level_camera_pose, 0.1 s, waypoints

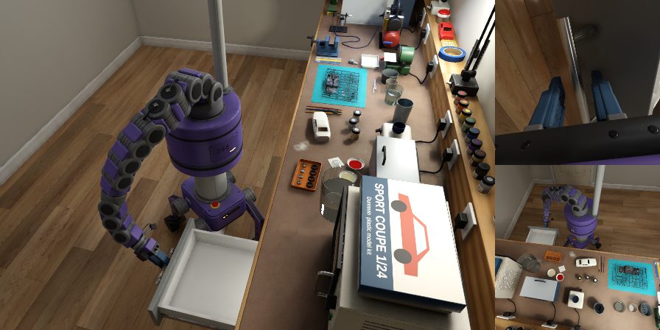R -372 1307 785, 65 72 -25, 70 -69 -18, 36. Base. Camera 1793, -2 69 72, 100 3 0
R407827446565572475570431482036 B500500500

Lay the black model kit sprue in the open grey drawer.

R407827446565572476571431483038
